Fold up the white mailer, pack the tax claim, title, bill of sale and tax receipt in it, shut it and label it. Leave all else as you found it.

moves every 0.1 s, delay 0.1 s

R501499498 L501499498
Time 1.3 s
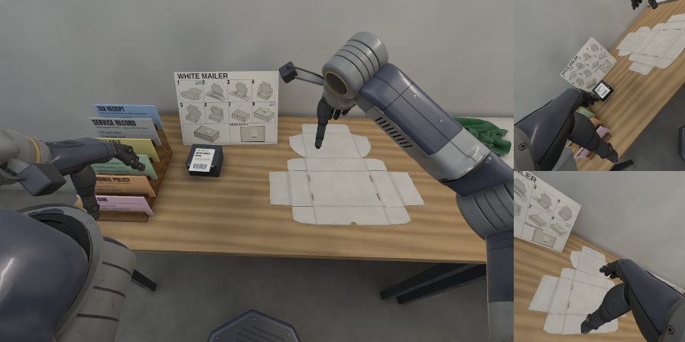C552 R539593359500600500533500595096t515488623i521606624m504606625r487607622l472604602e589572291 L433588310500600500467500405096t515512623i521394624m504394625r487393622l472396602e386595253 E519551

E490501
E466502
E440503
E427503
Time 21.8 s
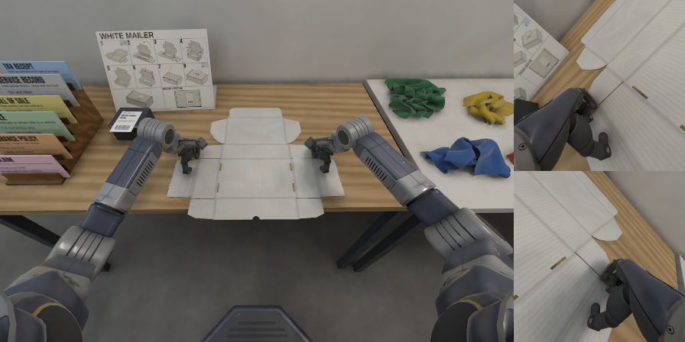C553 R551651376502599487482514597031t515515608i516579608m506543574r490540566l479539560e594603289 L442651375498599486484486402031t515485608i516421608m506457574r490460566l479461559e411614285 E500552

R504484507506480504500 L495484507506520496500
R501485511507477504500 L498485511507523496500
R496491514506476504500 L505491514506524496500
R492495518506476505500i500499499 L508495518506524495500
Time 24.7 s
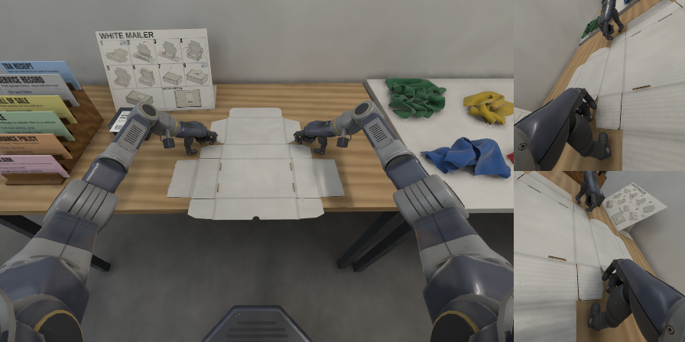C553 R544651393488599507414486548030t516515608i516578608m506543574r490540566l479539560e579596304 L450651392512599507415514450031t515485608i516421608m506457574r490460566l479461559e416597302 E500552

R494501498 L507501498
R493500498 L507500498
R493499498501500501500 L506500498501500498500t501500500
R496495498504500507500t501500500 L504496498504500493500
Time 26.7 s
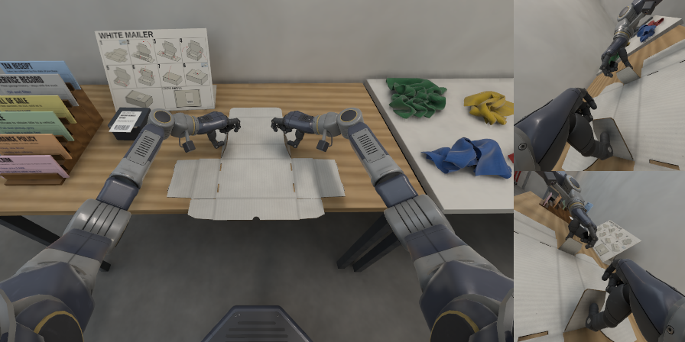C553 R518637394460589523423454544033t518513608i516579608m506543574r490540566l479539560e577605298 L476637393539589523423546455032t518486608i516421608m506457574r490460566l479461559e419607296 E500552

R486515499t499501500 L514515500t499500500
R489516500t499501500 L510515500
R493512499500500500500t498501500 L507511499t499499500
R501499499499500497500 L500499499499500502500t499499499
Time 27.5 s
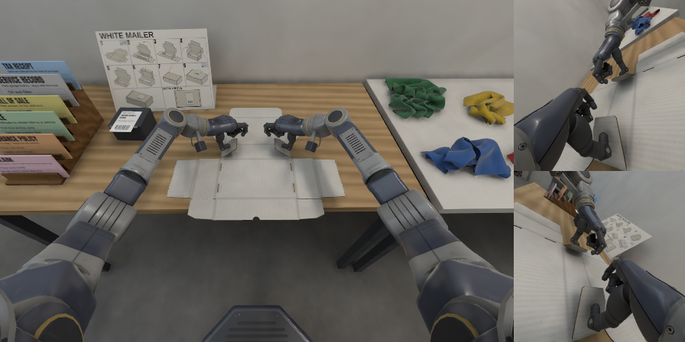C553 R515640393468593519419463545031t515515608i516579608m506543574r490540566l479539560e575603301 L479640393532593518420537453032t516485607i516421608m506457574r490460566l479461559e420604299 E500552

R527489499495499491500t500498502i499502503 L473489499495498509500
R518472496498495491500e510474510 L480474494494488507500t501500500
R505453492501491491500t500497503i499503504 L491458487494478504500
R492462476501489492500t500498503i500502503 L501465472495475503500
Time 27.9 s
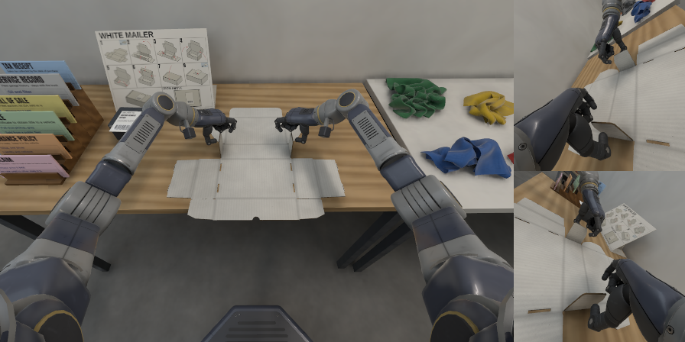C553 R525633393480597512414477544033t515514609i515580610m506543574r490540566l479539560e580595303 L468634392519597512420523444031t515485608i516421608m506457574r490460566l479461559e413598300 E500552

R482484459501489493500 L508485458495475503500e484515479
R477500450501489493500t500498503i500502503 L513496449495474503500e494523478
R474510445501489492500t500498503 L516500441494472503500
R474522449502488492500t500498503i500502504e506514488 L517504436494470503500
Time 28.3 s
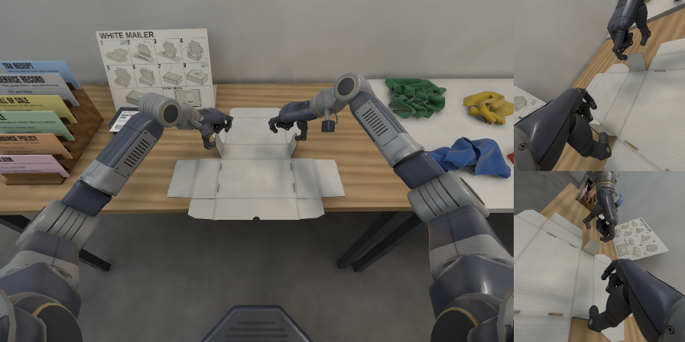C553 R519623378490599512405487529037t515511613i515583614m506543574r490540566l479539560e586593302 L470624376509599511446514417031t516485608i516421608m506457574r490460566l479461559e406603291 E500552

R479539463502488492500t500499502e499515491 L517508436494469504500
R486544479501490493500t500498503i500501503e493514495 L515516438497471503500
R491534489500493496500e492510498 L515528441503475502500
R496519496500496498500 L514536445509480501500
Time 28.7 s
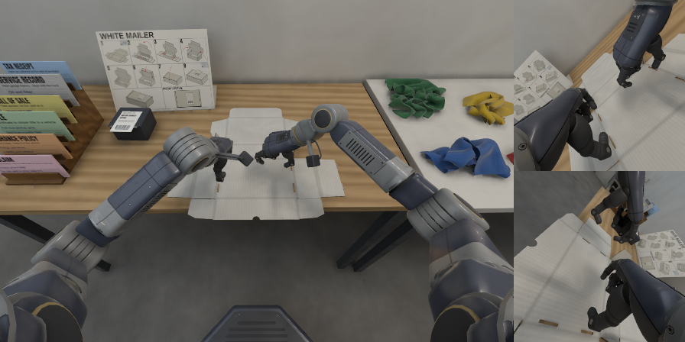C553 R511638362500599514401498513041t515509616i515585618m506543574r490540566l479539560e587600297 L476628349501600507488507401031t516485608i516421608m506457574r490460566l479461559e410613285 E500552

R499507498 L513541450511483501500e515531458
L512537460510487501500e510520468
L509525474507492501500
L505514485504496501500
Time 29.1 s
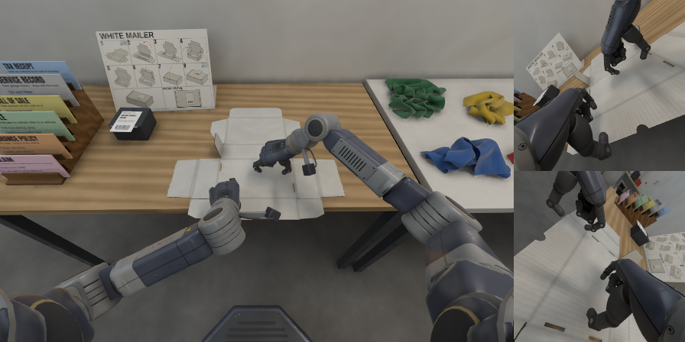C553 R510643361501599514400500509042t515508618i515586619m506543574r490540566l479539560e585601297 L482644329497597522514522404031t516485608i516421608m506457574r490460566l479461559e416626269 E500552

L502506494
L500502498
L500500499500500500500
hold
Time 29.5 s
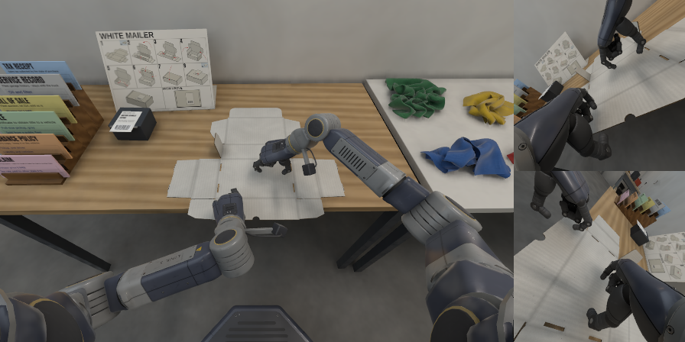C553 R510643361501599514400500509042t515508618i515586619m506543574r490540566l479539560e585601297 L483648325495597526517526405031t516485608i516421608m506457574r490460566l479461559e417627266 E500552

hold
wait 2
L499501499
hold
hold
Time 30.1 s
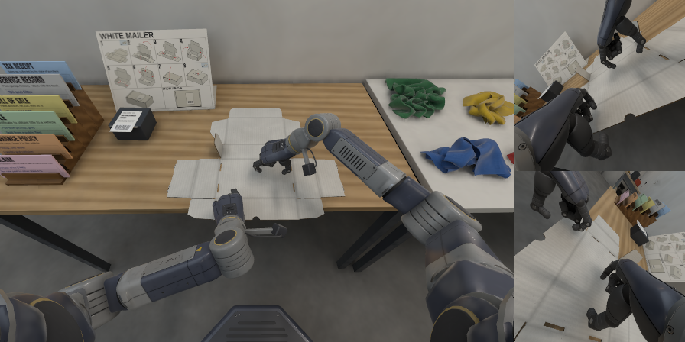C553 R510643361501599514400500509042t515508618i515586619m506543574r490540566l479539560e585601297 L483648325495597526517526405031t516485608i516421608m506457574r490460566l479461559e417627266 E500552

hold
R500505499
R500511498 L500501500
R500513498 L500507500505500501500
R500512499 L500513500509500502500
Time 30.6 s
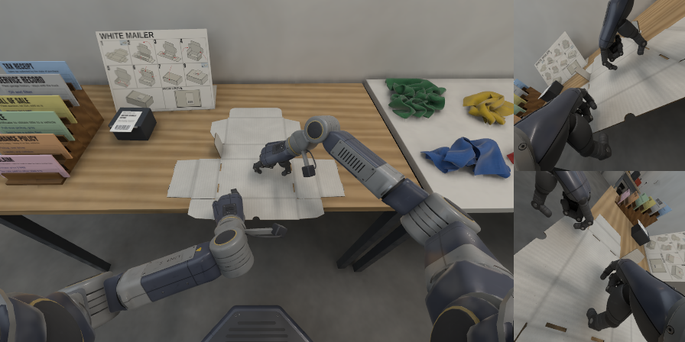C553 R510646361501599514400500509042t515508618i515586619m506543574r490540566l479539560e585602297 L483648326495596526517526405031t516485608i516421608m506457574r490460566l479461559e417627266 E500552

R500513499 L500512503509500502500
R500512499 L500508508507500501500
R501512498 L500504513504500500500
R501512499i501501500 L500501517
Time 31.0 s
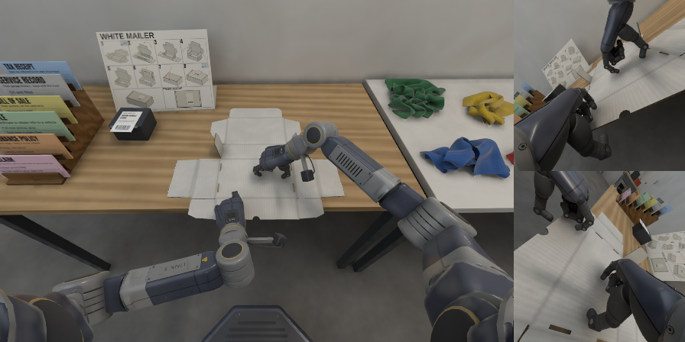C553 R510649362501599515400499509042t514507617i514585619m506543574r490540566l479539560e584604297 L483653329493592538516539409031t516485608i516421608m506457574r490460566l479461559e415626268 E500552

L500495512501500500500
L500488505502500501500
L500480503503500501500
Ri501500501 L500477505504500500500
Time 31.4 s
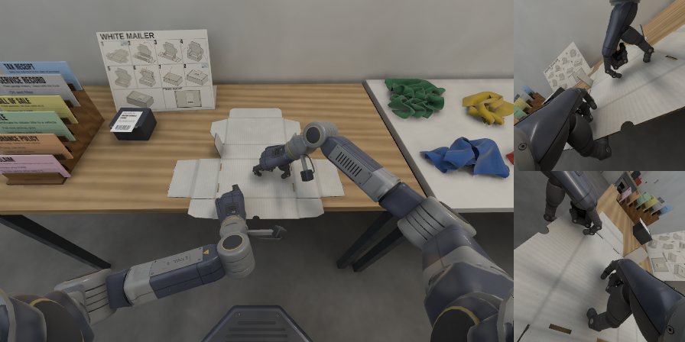C553 R510649362501599514400500509042t515508617i515586618m506543574r490540566l479539560e584604297 L483651334493591540516541410032t516485608i516421608m506457574r490460566l479461559e415626269 E500552

Rt501500501 L500476509504500500500
Ri501500502 L499476513
L499479518t500497498
L500483521499500500500
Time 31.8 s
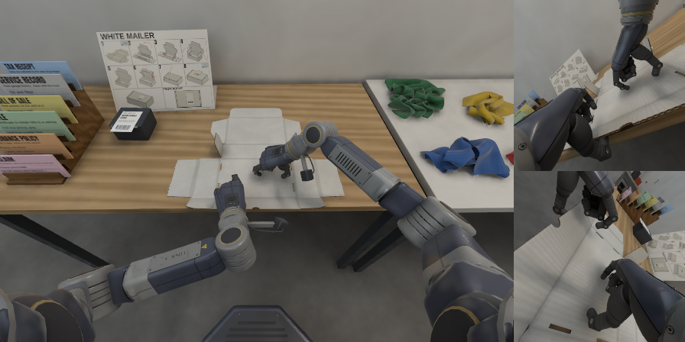C553 R510649362501599515400500510042t515508617i515586618m506543574r490540566l479539560e584604297 L483642337492589544516545412033t516487609i516421608m506457574r490460566l479461559e417626271 E500552

Rt500500501 L500486523497500499500e507495517
L500489525495500499500t500497498e506492520
Ri501501501 L500495526494500499500e506491520
Rt500500501 L500502527492499498500t501497498
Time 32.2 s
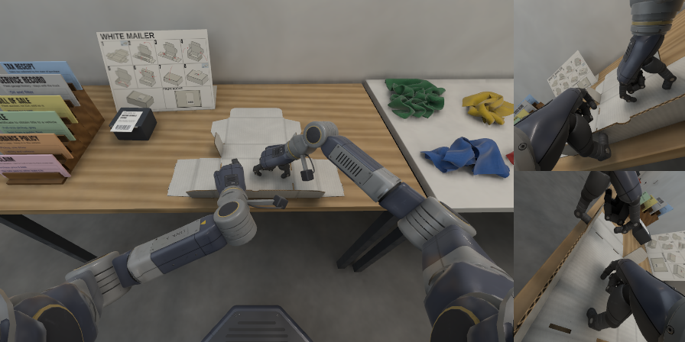C553 R510649362501599515400499510041t515508618i515586619m506543574r490540566l479539560e584604297 L483636346492591540516541410032t515486608i516421608m506457574r490460566l479461559e420624277 E500552

L500508526492499498500
L500511524493500498500
Rt500499501i502500501 L499514522493500498500
L499516518493500499500
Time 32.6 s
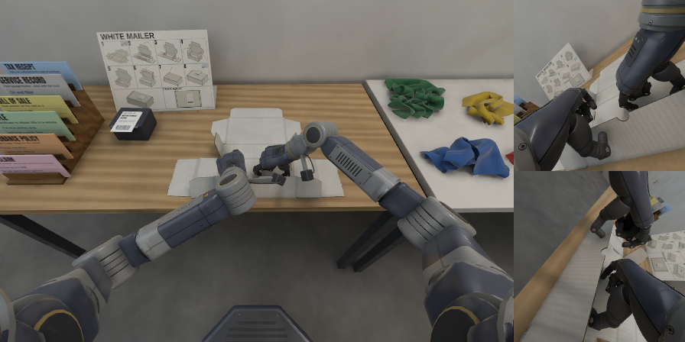C553 R510649362501599515400499510041t515508618i515586619m506543574r490540566l479539560e584604297 L483639356495595530517530406030t515484607i516421608m506457574r490460566l479461559e422621284 E500552

L499510511494500499500t501500500
L499504504495500499500
Rt501498501 L499495496496499499500
L499488486496499499500t502500500e498497503
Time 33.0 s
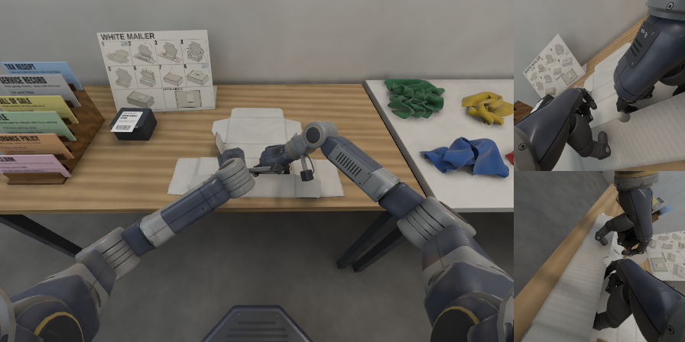C553 R510649363501599515400499510041t514509618i515587619m506543574r490540566l479539560e584604297 L483641360496598521517521404030t515484607i516421608m506457574r490460566l479461559e423619288 E500552

L500486476e497500498
Rt501498501 L500490469t501501501e497505492
L500498465
L500505467
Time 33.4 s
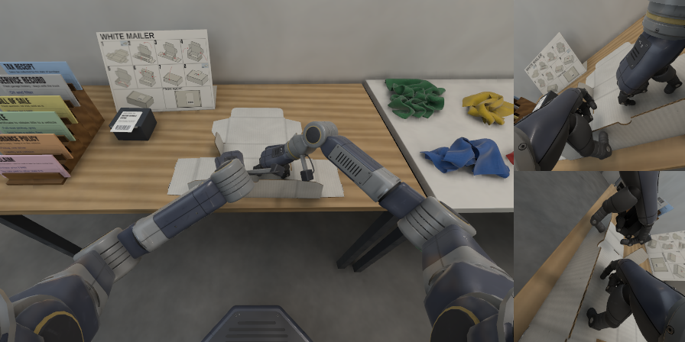C553 R510649362501599515400499510042t515508618i515586619m506543574r490540566l479539560e584604297 L483636350497598518518518403030t517484607i516421608m506457574r490460566l479461559e422620286 E500552

L500505479t499500500
Rt501498500
hold
hold
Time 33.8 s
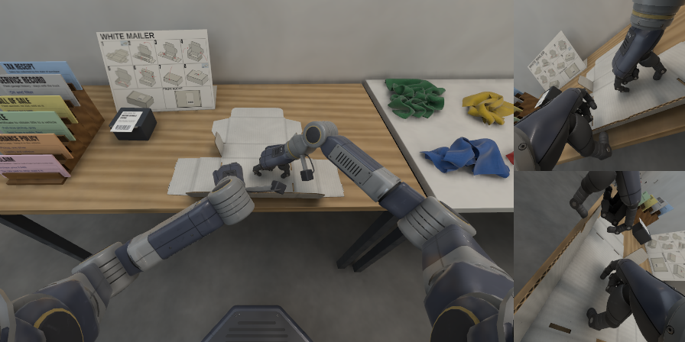C553 R510649362501599515400499510042t515508618i515586619m506543574r490540566l479539560e584604297 L483637341497598518518518403031t516485608i516421608m506457574r490460566l479461559e422623280 E500552

Ri501500501
R502509497t501502498i500496495 L498497500t500497499i500504499
R504489497t501505499i500496500 L488481500500501500500t500497500
R507467497499501500500t501512499i501488499m500500497r500501498l500500498e510486504 L477467499499503500500t500498499
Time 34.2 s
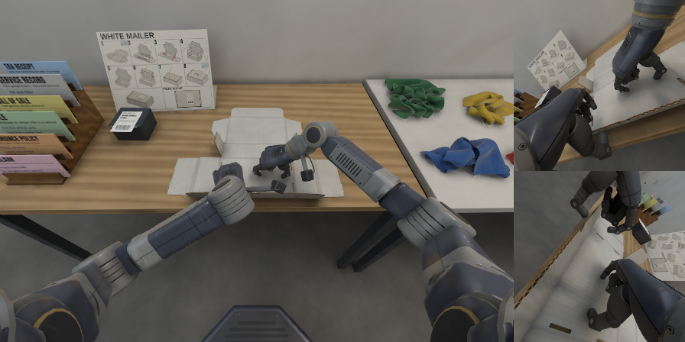C553 R510649362501599515400499509041t514508617i515586618m506543574r490540566l479539560e584604296 L483637341497598517518518403030t516484607i516422608m506457574r490460566l479461559e422623280 E500552

R513454494500506501500t501519496i502482497r500500497l501500497e518484499 L470476497496511501500t500498499
R519460487499511501500t501518496i502482495m500500497r500500497e521490491 L466492495494519501500t501494498i501505499m500500498r500500499l500500499e465496475
R522476484498517501500t500494494i499506493m500500502r500500502l500500502 L464503494494523501500t500497500i500501500m501500500r500500501l500500501e463497465
R523490485498523502500t500492493i499510493m500500503 L463507495494524501500t501495499i501505499m500500499r500500499l500500499
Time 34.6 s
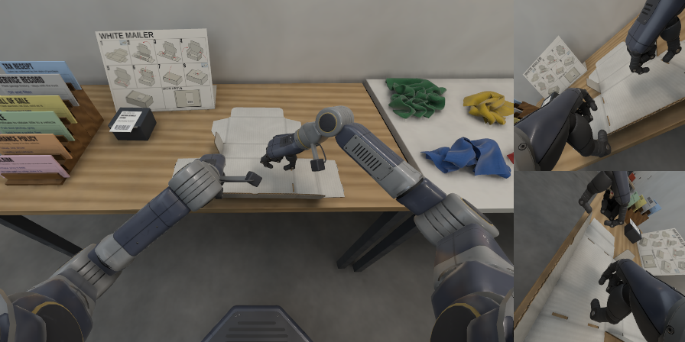C553 R517632358502599513402499521012t516528613i517565613m506543571r490540563l479539557e594600292 L469628339499599511498511401022t516479606i517427607m506456573r490460565l479461559e408620271 E500552

R524498484497525502500t501494495i500506495r500500502l500500502 L462508496494524501500t500500501i500503501m500500501r500500501l500500501
R526501482497524502500t500497497i500497498 L464509496494523501500t500499501i500504501
R526502481497524502500t500502499i500499500 L471510496495519500500t500498501i500503501
R526501481497525502500t500504498i500497499m500500499 L480511497496514500500t500498499i500502499r500500499l500500499
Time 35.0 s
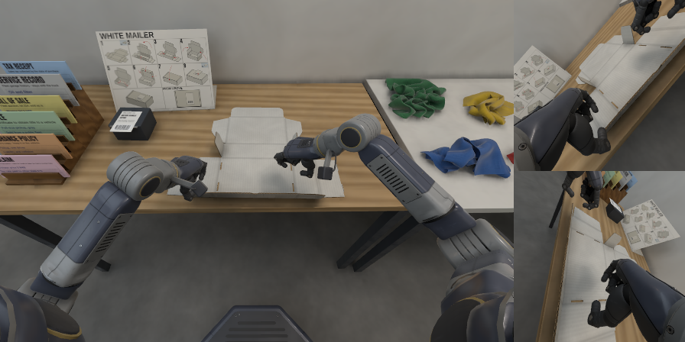C553 R526631351502600509414497551024t516519607i516574607m506543574r490540566l479539560e599604282 L455631338500600504467504406019t517477607i517430608m506457574r490460566l478461560e399618260 E500552

R527501482496524502500t500503500i500497500m499500500e507511471 L489507498t501494498i501506498m500500497r500500497l501500497
R527502482496524502500t501503500i501495500m500500501e505510471 L497503499t500500499i500501500m500500501r500499500l501500500
R525503480497523501500m500500501e501512471 Lt500498499i500503499m500500499r500499500l501500500
R522503480497521501500t501504500e498514472 L501500499500500500500t500501501i499497501m500500502r500500502l500500502
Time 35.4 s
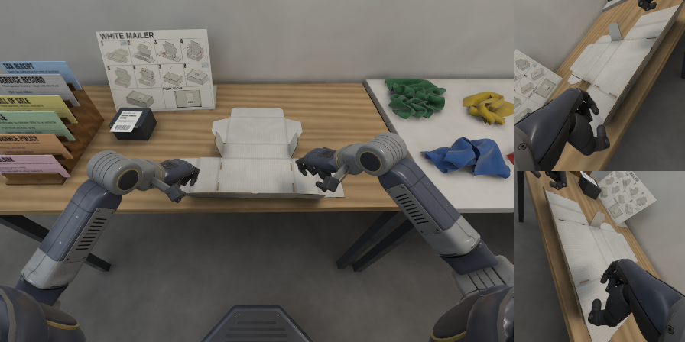C553 R538632343501600503439498579020t516522606i517570607m506543574r490540566l479539560e602611268 L449635337500600500455500410012t517473605i518435607m506457573r490460564l479461558e396617256 E500552

R514505484498513501500t500499500e497511479 Li500498501l500500501
R505506488499505500500t500503499i500496499m500500498r500500499l500500499e498507486
R501504493t500499500i500499500m500500499r500500501l501500500
Rt500503499i500497499m500500499r500500499l500500499
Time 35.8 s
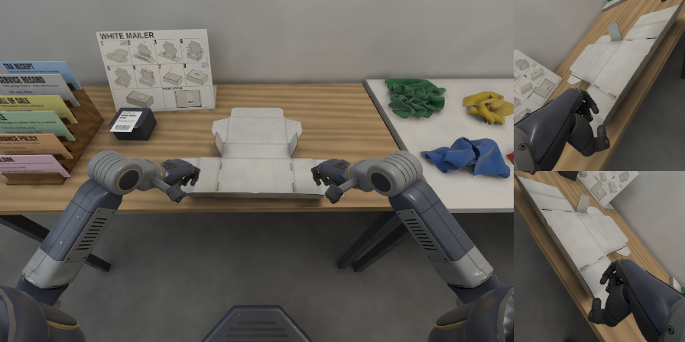C553 R544634336500600501457499590016t517524606i517567607m506543574r490540566l479539559e601615258 L449635337500600500455500411014t517474606i517433608m506457574r490460566l479461560e396617257 E500552

Rt500501501i500502501m500500501r500500501l500500501
hold
hold
hold
hold
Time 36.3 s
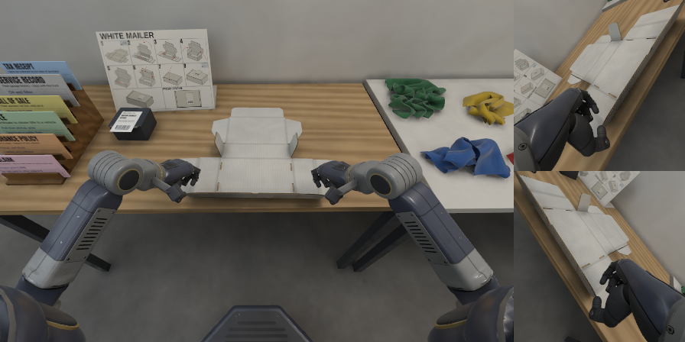C553 R544635336500600500457500590014t517526607i518568608m506543574r490540567l478539560e601616257 L449635337500600500455500410014t517474606i518432608m506457574r490460566l479461560e396617256 E500552

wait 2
R500506501t500502499i500498499r500500499l501500499 L499506502t500499499i500502499
R500512503t500505498i500496498m500500498r500500498l501500498 L499512504500501500500t500496499i500504498m500500498r500500498l500500498
R499517502t500505500i500495500m500501500r500500499l501500500 L499516503t500495500i500505500m500499500r499500500l500500499
R499518501m500500501r500500501l500500501 L499517502l500500501e503504494
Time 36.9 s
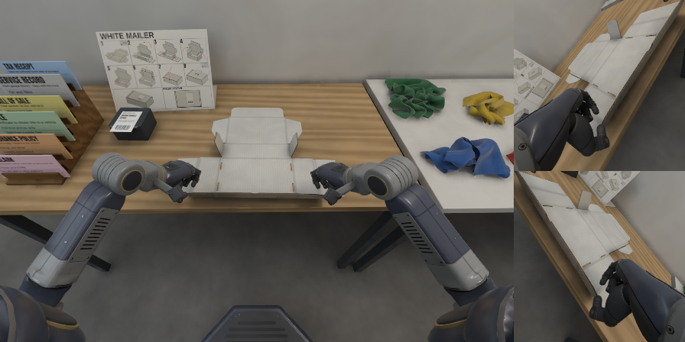C553 R544639337500600500457500590009t517530606i518565607m506543573r490540565l479539559e599617256 L449639338500600500455500411009t517471606i518436607m506457573r490460565l479461559e398618255 E500552

R500510503i500496501r500500501l500500501 L500511503i500504501m500500501r500500501l500500501
R500502507t501501500i501495500 L501502506t501498500i501505500
R499498509t501502500i501495500 L501498509t501498500i501505500
R499498510t500503500i500495500 L501498510t500497500i500505500
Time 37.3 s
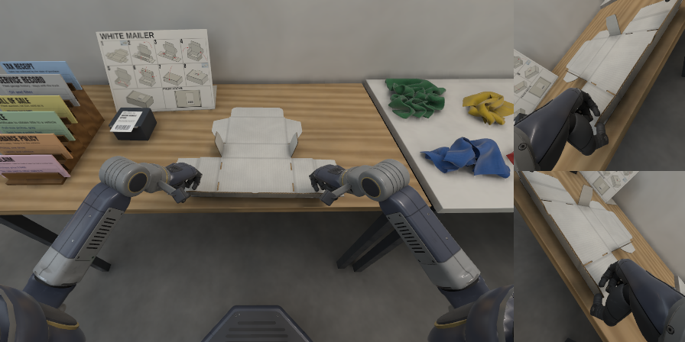C553 R544642339500600500457500590005t517532607i518560608m506543574r490540566l479539560e599618256 L449642341500600500455500411005t517468606i518440608m506457574r490460566l479461560e398618256 E500552

R500498509t500504500i500495500 L501498509t500497500i500505500
R500498509i501495500 L501498508t500497500i501505500
R500498509t500503500i501495500 L501498508t500497500i501505500
R499498509501498500500t500502498i500497498m500500499 L501498509500502500500t500496497i501505496m500500499r500500499l500500499
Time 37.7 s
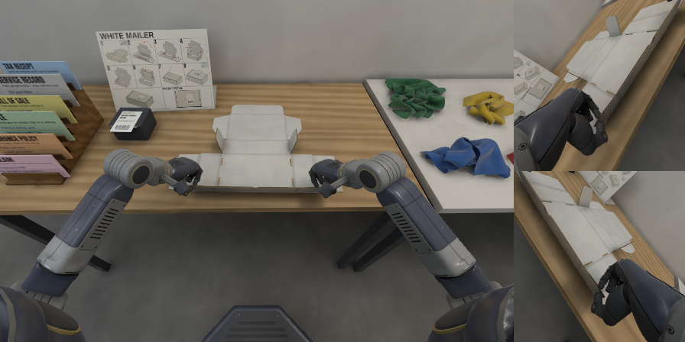C553 R544641344500600500457500590000t518535607i519555609m506543574r490540566l479539560e599617261 L449641345500600500455500411000t518466607i519445609m506457574r490460566l479461560e397617260 E500552

R497500511501489500500t501508494i501492494m500500497r500500497l500500498 L503499511501511500500t501490494i502509493m500500497r500500497l501500497
R494500514501480501500t502514491i503488491l501500497 L506500514501520500500t502486491i503513490
R490500516501475501500m500500497r500500497 L511500516501525499500m500500497r500500497l501499497
R485500516501472502500t502514493i503487493m500500497r500500497l501501497 L516501516501528498500t501486493i501514492m500500497r500500497
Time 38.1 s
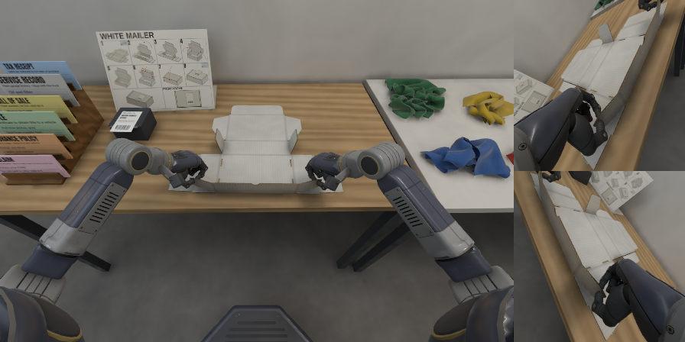C553 R543641350499600501440498580000t518537605i519553607m506543572r490540564l479539557e601613266 L451641351501600501438501422000t518464605i520447607m506457571r490460563l479461557e396613266 E500552

R481500515502470502500m500500497r500500497e499483531 L518501514502530498500m500500497r500500497l500500498
R480500513502469502500i503487492m500500497r500500497l500500498 L520500511502532498500t502486493m500500497r500500497l500500498
R477499509502468503500t502514493m500500497r500500497l500500498 L524500508502532497500
R475499505502468505500 L526500505502532495500m500500497r500499497l500499498e516488532
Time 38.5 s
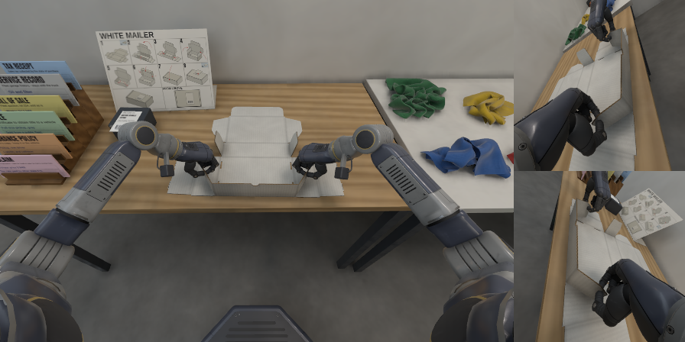C553 R534641356496600502411495545000t517537605i519551607m506543568r490540560l479540555e600606279 L459641357504600502409505458000t517463605i519449607m506456567r490460560l479460554e397606279 E500552

R474499501502469507500m500500497r500501497l500501498 L526500500502531493500e518490529
R474499497502470509500 L526500496501530491500m500500497l500499498e521493525
R475500492501472510500 L525500491500528490500m500499498r500499498
R477500489500475511500t504514492i503487490m500501498r499501499l500501499 L523500488500525489500
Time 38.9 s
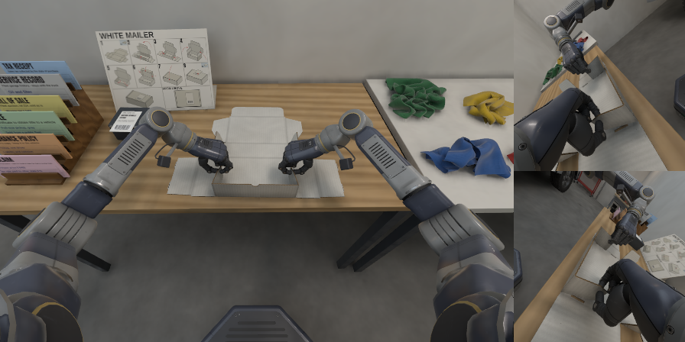C553 R521641356482598498402482495000t516537606i519552608m506543565r490541557l479541552e590602293 L472641356518598498402518508000t516463605i519448608m507456564r490459557l478459552e407602294 E500552

R479500486499478513500 L520500484498522488500
R482500483498482513500 L517500482497518487500t505486492i503513490m500499499r499498499l500499499
R486500481497486512500i503486489m500501499r500502499 L514501481496514487500
R489500481496490511500 L511500481496510489500
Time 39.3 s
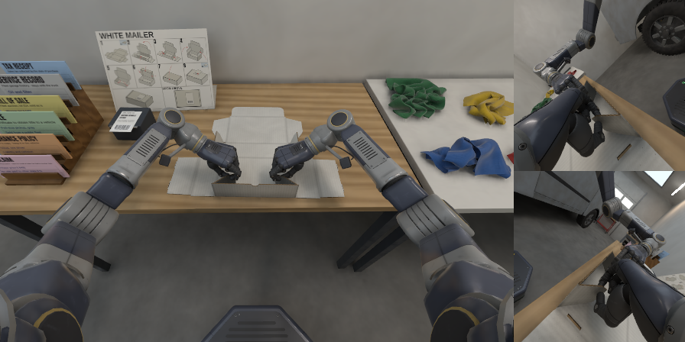C553 R514640350467594489411466470000t513537606i519552609m506545563r490542557l478541551e583603296 L480640350533594488412535532000t513464605i519448609m506455563r490457556l478458551e413602297 E500552

R491500487 L508500487497505494500
R494500495499499502500 L506501494
R496500498t511516491i503489491 Lt510485492i502511491
R498500499 L502500498
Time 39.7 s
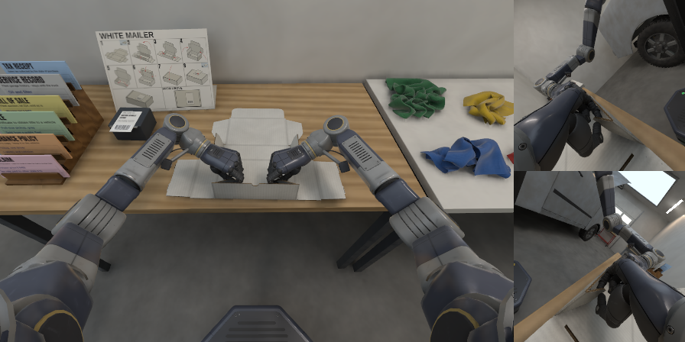C553 R511640346460590484417457465000t510536606i520550607m506545562r490543556l478541551e581605296 L483640346539590483418543537000t511464606i520450607m506455563r490457556l478458551e416604297 E500552

Lt511484491i502510492
Rt512517490i502490492
L501500499
Rt509514492i502492494 Lt508487493i502508494
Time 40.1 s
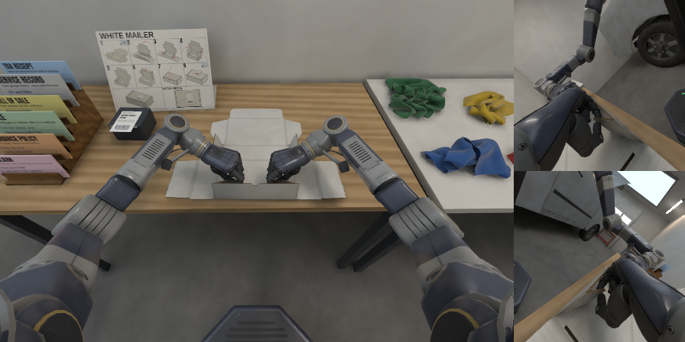C553 R511640346460590484417457465000t511535606i520550607m506545562r490543556l478541551e581605297 L483640346539590483418543537000t511464606i520450607m506455563r490457556l478458551e416605297 E500552

Rt504505498i500497498 Lt504495498i501503498
Rt500499500i500501500 Lt500501500i500499500
Rt500498500i500502501 Lt500502500i500498500
Rt500496500i499504501 Lt500504500i500496500
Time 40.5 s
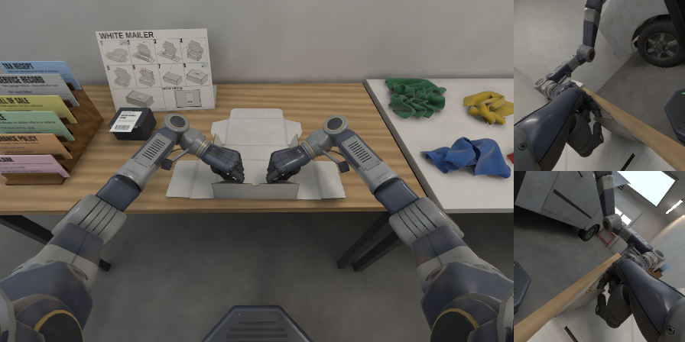C553 R510640346460590484417457465000t510535606i520550607m506545562r490543556l478541551e580606297 L483640346539590483418543537000t511465606i520449607m507455563r490457556l478458551e416605297 E500552

Rt500495501i499505501 Lt500504500i500496500
Rt503489500i498516500m500499505r500500503l500499503 Lt502511500i498485500m500501505r500501502l500501501
Rt504482499i498517499m500498507r500499504 Lt504518500i497481500m500501506r500502506l501503503
Rt505484498i498515499m500500506r500498507 Lt504516500m500500506r500502504l501502506
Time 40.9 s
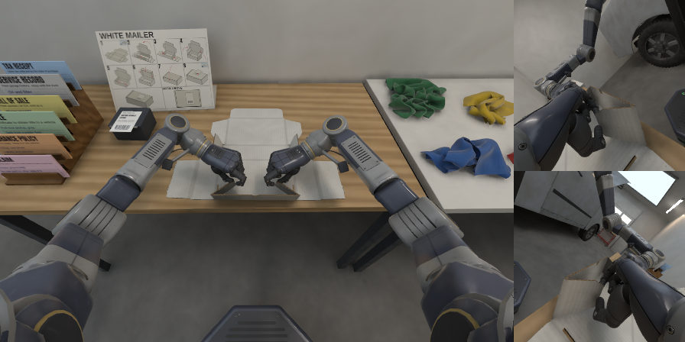C553 R510641346461590484416457465013t512525607i518562608m507544565r490543558l478541553e580606296 L483641346539590483417543537012t512474606i519438607m507456565r490458557l478458551e416605297 E500552

Rt504488499m500500506r500499504l501498503 Lt504512499m500500506r500503504l501501504
R501500500500501499500t504493498m500500505r500500503l501498503 Lt504507498m500501505r500501505
R505499505501505497500r500500502l501499503e506495500 L495499505501496503500m500501504l500500502
R510499511502509494500t502498497m500500502r500500502 L490499512502491506500t502503497r500499504
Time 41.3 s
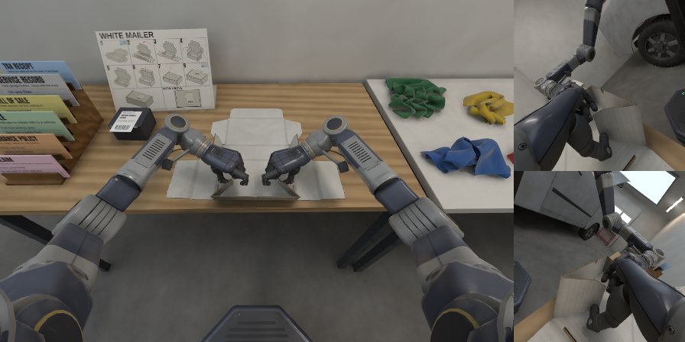C553 R511641347462591486414459468030t518513608i517573607m506544573r490541564l479539557e582605296 L482641347538591484416541535030t518487608i517427607m507457573r490460564l478460556e416604297 E500552

R513499514503511493500t499502498l500500502 L488499515503488508500t499498498l500500502
R513499515503511493500t498504499r500499501 L488499515503488508500t498497499l500500502e489494498
R515497512502512491500r500499501 L485498512503488508500t498497499e487494498
R517496508502512490500 L483497509502488509500
